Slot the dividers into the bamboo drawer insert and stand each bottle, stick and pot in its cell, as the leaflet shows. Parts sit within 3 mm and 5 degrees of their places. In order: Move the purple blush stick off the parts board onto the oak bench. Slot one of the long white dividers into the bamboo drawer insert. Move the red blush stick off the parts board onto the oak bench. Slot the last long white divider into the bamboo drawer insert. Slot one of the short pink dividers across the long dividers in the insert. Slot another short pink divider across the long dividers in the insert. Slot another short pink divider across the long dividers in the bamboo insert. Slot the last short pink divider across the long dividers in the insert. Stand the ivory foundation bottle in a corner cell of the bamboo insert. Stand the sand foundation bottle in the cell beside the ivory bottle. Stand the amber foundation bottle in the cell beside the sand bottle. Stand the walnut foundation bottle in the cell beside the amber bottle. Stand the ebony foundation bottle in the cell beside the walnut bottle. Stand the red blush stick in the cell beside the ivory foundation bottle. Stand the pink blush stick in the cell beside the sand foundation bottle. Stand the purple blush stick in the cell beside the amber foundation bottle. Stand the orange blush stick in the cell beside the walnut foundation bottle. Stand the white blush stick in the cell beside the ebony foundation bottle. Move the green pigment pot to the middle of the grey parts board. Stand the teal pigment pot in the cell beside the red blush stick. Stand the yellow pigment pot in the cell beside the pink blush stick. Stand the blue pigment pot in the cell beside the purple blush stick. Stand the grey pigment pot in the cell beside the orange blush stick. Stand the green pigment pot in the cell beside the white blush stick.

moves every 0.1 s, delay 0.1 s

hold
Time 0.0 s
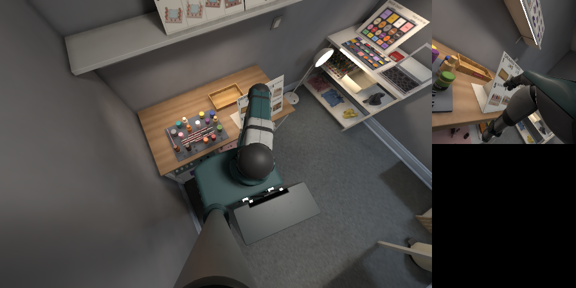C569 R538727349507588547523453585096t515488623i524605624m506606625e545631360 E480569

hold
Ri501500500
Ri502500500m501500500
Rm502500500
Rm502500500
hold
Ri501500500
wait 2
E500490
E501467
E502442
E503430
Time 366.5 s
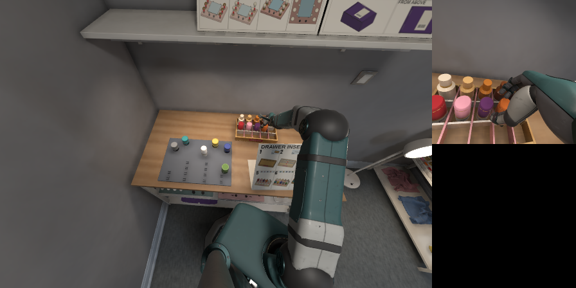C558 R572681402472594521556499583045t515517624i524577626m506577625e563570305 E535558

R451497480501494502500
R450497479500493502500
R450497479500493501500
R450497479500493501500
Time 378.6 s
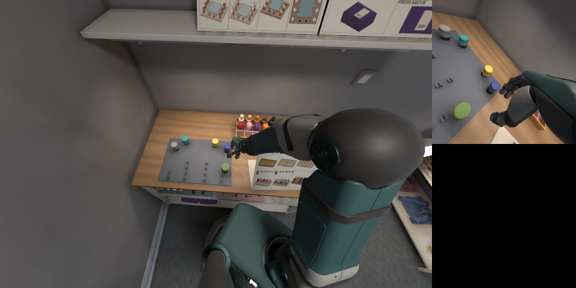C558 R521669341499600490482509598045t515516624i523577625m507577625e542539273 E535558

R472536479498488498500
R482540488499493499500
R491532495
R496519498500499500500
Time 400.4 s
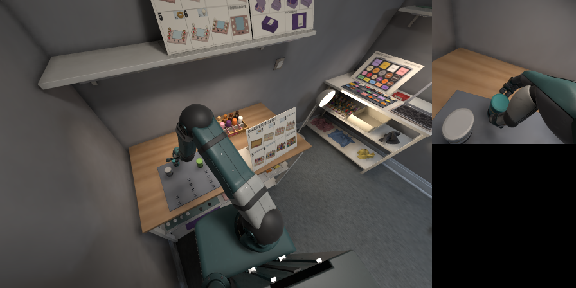C551 R431698376463592491476500597049t515514625i524579626m506578626e484570327 E484551

Rt500505500i500494500m500494500
Rt500504500i500494500m500494500
Rt500500499i500494500m500499500
Rt500504499i500498499m500498499
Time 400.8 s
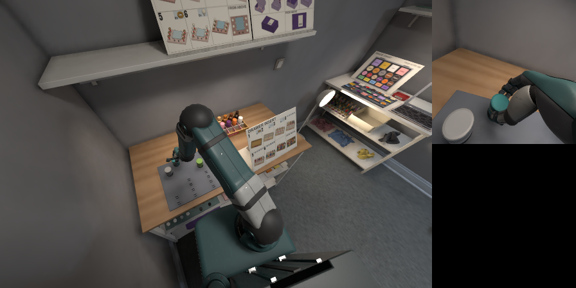C551 R431698376463592491476500597038t515518625i524572626m506571626e484570327 E484551

Rt501510498i499497499m500496498
Rt501516498i499495499m500494498
Ri499494499m500494498
R500494500i499493499m500493498
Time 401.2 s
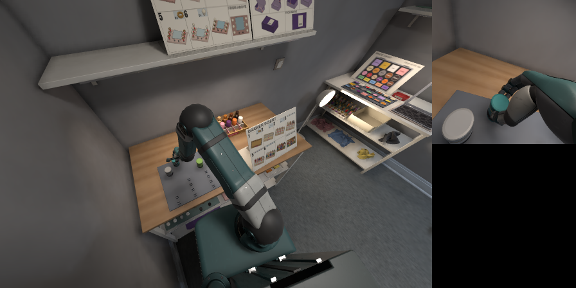C551 R431698376463592491476500597036t515519624i524571626m506571626e484570327 E484551

R500483500
R504471503500501500500
R511461509500503500500t501514497
R521463517500505500500
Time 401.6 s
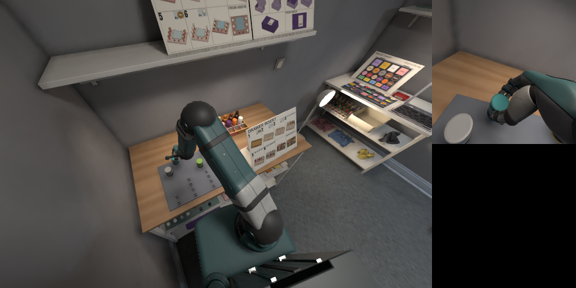C551 R431694376463592491476500597036t515520625i524571626m506571626e487565324 E484551

R531475524500508500500
R537488530500510500500
R540496533500510500500
R541499534500510500500
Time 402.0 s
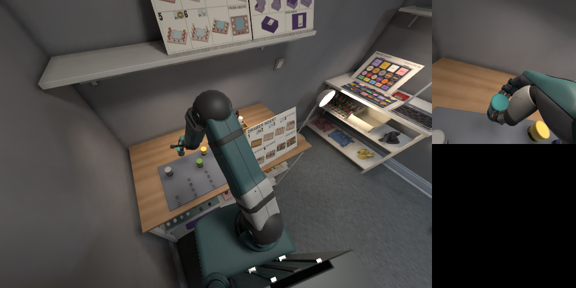C551 R443680386462592495488500599036t515520624i524571626m506571626e496557323 E484551

R542500534500510500500
R542500534500510500500
R542500533500510500500
R542500534500510500500
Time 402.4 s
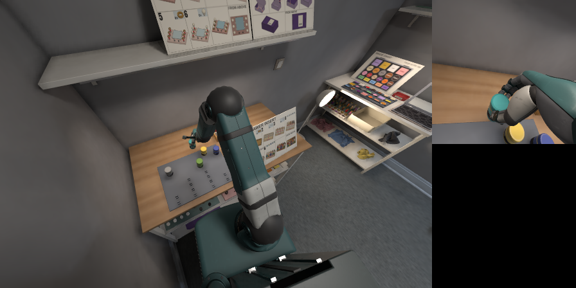C551 R461680401461592501503500600036t515520624i524571626m506571626e504558329 E484551

R543500534500509500500
R543500533500509499500
R543499533501509500500
R542499533501509500500
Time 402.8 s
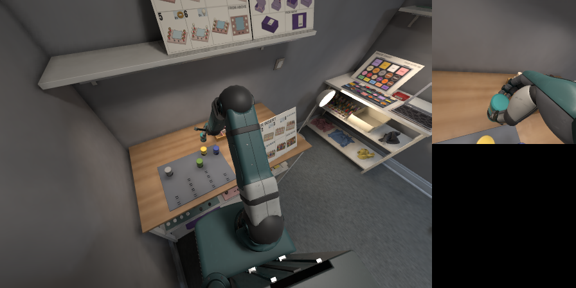C551 R478680415462592506517501598036t515520624i524571626m506571626e512561334 E484551

R542500534500508500500
R541503532500508500500
R538508530500507500500
R528513522500505500500
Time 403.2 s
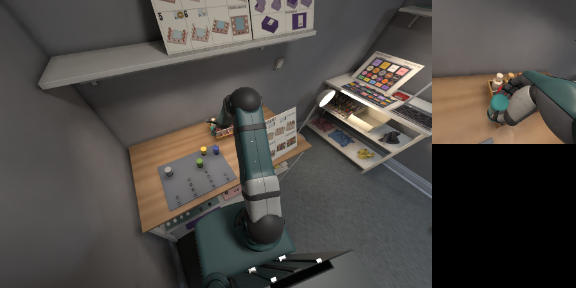C551 R496681430463592511530500595036t515520624i524571626m506571626e519566340 E484551

R515516511
R506513503501501500500
R502508500
hold
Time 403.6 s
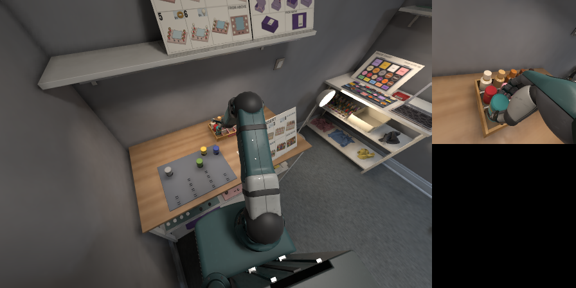C551 R503687436464592513535500594036t515520624i524571626m506571626e522572344 E484551

R500501499
hold
hold
hold
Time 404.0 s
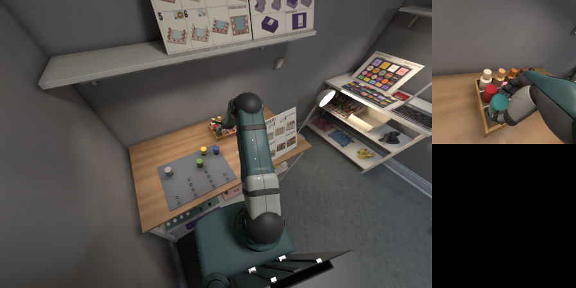C551 R503688436464592513535500594036t515520624i524571626m506571626e522573345 E484551

R501506500502500500500
R501514500503500500500
R500521500
R500523500501500500500
